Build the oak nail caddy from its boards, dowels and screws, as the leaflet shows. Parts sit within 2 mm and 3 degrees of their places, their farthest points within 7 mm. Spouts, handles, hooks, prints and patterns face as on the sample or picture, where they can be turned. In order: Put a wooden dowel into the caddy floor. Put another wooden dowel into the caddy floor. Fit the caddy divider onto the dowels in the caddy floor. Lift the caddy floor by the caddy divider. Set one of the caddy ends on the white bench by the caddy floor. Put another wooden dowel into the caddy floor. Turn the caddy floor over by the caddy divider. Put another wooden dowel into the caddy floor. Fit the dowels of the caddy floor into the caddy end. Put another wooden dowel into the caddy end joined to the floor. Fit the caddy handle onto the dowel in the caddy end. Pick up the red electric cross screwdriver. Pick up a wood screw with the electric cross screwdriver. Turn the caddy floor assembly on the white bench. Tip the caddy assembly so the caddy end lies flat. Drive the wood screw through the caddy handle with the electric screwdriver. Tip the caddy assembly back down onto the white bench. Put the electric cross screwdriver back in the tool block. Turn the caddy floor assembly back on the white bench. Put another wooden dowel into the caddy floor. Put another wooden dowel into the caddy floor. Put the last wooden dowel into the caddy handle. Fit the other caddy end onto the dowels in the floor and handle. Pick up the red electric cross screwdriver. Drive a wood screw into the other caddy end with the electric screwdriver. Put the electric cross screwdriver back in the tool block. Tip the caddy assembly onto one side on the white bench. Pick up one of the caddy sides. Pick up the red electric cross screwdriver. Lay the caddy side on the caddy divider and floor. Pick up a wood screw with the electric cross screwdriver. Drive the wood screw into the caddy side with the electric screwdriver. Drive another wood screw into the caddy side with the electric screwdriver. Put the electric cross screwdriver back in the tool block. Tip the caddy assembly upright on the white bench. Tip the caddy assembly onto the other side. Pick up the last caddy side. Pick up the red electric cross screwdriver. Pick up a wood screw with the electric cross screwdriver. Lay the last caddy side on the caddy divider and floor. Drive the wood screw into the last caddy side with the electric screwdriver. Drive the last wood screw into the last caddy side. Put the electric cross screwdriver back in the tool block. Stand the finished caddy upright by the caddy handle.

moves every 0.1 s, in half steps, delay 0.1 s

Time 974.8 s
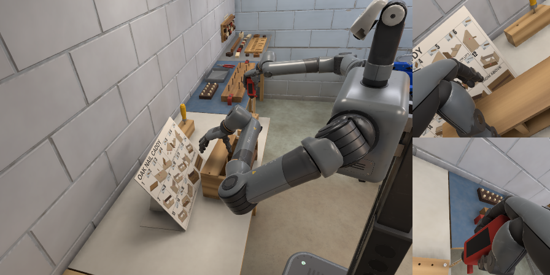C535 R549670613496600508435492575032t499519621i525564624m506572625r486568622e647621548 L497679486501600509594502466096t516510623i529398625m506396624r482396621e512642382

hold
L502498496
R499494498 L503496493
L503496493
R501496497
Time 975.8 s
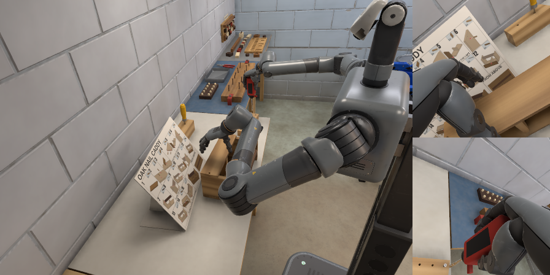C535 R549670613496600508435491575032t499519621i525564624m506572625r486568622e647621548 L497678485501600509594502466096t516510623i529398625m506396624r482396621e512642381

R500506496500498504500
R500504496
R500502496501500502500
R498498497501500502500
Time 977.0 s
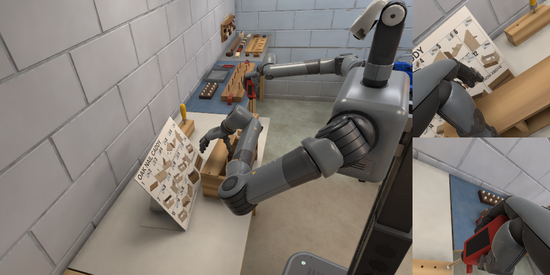C535 R548672612493599508435489575033t500519621i525564624m506572625r486568622e648622548 L498678485501600509594502466096t516510623i529398625m506396624r482396621e512642381

R502508499
R501510497500500500500
hold
R500508500
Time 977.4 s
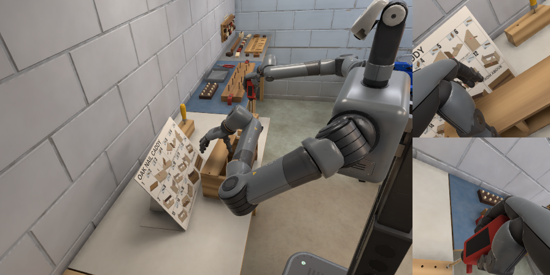C535 R548673612492599510435488575033t500519621i525564624m506572625r486568622e648623548 L498678485501600509594502466096t516510623i529398625m506396624r482396621e512642381

hold
hold
R500500500
R500490500
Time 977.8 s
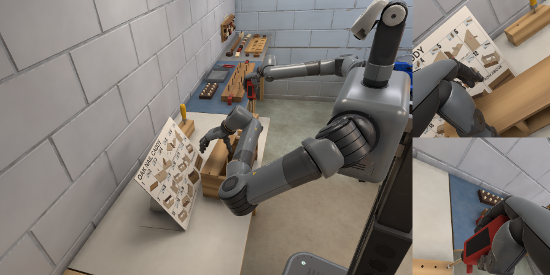C535 R548673612493599509435488575033t500519621i525564624m506572625r486568622e648623548 L498678485501600509594502466096t516510623i529398625m506396624r482396621e512642381

R500478500
R500464500
R501454497
R501450497
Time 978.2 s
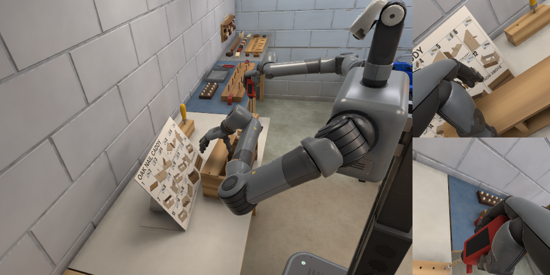C535 R548668612493599509435488575033t500519621i525564624m506572625r486568622e649621548 L497678485501600509594502466096t516510623i529398625m506396624r482396621e512642381

R499460498
R499474498
R500488500
R500494500
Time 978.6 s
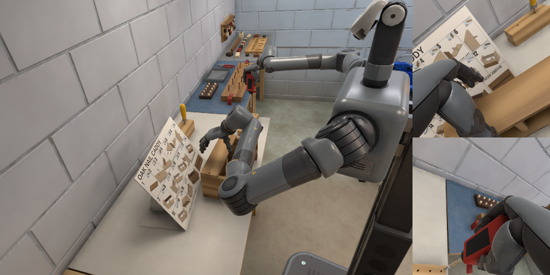C535 R548661612493599509435488575033t500519621i525564624m506572625r486568622e649618548 L497678485501600509594502466096t516510623i529398625m506396624r482396621e512642381

hold
hold
R494498490500498500500 L498498489500498500500
R484500482500494500500 L494496478500494500500
R466502464500488500500 L487492456498488501500e497490469
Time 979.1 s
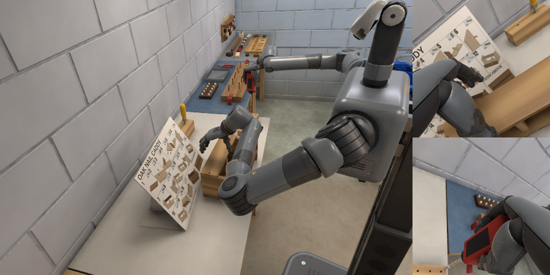C535 R547661611492599509434488574033t500519621i525564624m506572625r486568622e649618548 L497678484501600509595502467096t516510623i529398625m506396624r482396621e512642380

R451504450500484500500 L482490436497484499500
R438506437502480499500 L477488420497480499500
R432504427502476499500 L474486412497476499500
R431502423500476500500 L472484409497474499500e508482436
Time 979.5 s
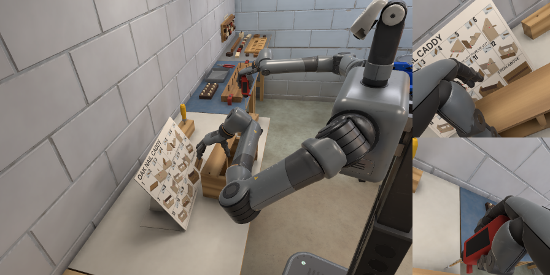C535 R536663600492599508425488565033t500519621i525564624m506572625r486568622e643622549 L493676469500600507598501480096t516510623i529398625m506396624r482396621e513640368

R433500421500476500500 L472484409494474499500
R435496420500474500500 L475484410494476499500
R439494420500474500500e465506500 L475484410496476500500
R441490419500476500500e462504500 L472484409496474500500
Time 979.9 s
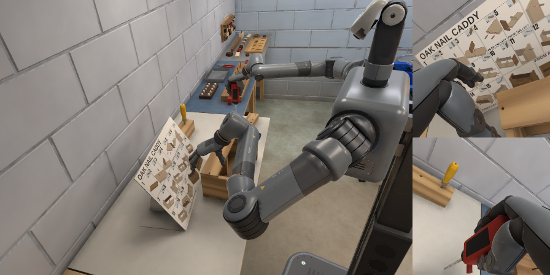C535 R521664583491599507414489549033t500519621i525564624m506572625r486568622e634625549 L487672449500600505600500499096t516510623i529398625m506396624r482396621e515635354

R443486415500476500500e461506498 L472484409497474499500
R445484414498476501500e460508496 L472484409497476499500
R447484413498476501500e459506495 L475486410494476499500
R450482411500476500500 L479486419494476499500
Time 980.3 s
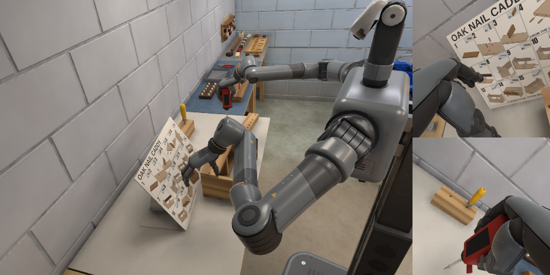C535 R510662567490599505407489535033t500519621i525564624m506572625r486568622e628626548 L481669432499600503599500516096t516510623i529398625m506396624r482396621e519630344

R454478411501476502500 L480488433497480499500
R459478410500476500500 L484492451497486499500
R461476409500476500500 L491494470498492501500e508478483
R462474408500476500500 L497496488
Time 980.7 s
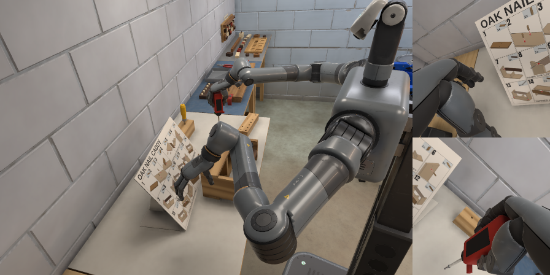C535 R500658547489599503402489517033t500519621i525564624m506572625r486568622e618627546 L477667417500600501595500531096t516510623i529398625m506396624r482396621e524623335

R467474408500476500500
R470472408500476500500 L502500499
R473470406500474500500
R476470404498474501500e459488487
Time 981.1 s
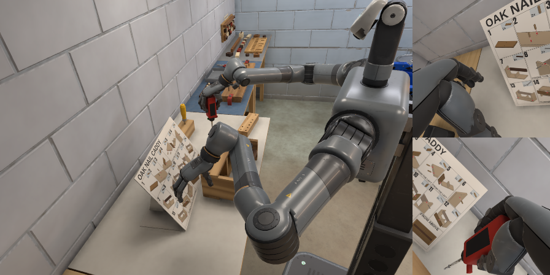C535 R492653527489599501401489499033t500519621i525564624m506572625r486568622e608627544 L477667415499600501595501532096t516510623i529398625m506396624r482396621e524621334

R481470404500476500500
R485468403500476500500
R489468401500476500500
R492466404501476502500
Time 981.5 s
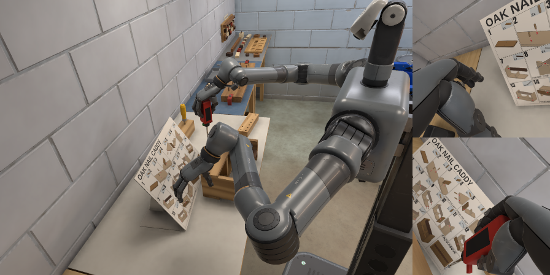C535 R487647505489599499403489480033t500519621i525564624m506572625r486568622e598625540 L477667415499600500595501532096t516510623i529398625m506396624r482396621e524621334

R495466404501476502500
R500466401498476501500
R504468404500476500500
R509468403500476500500
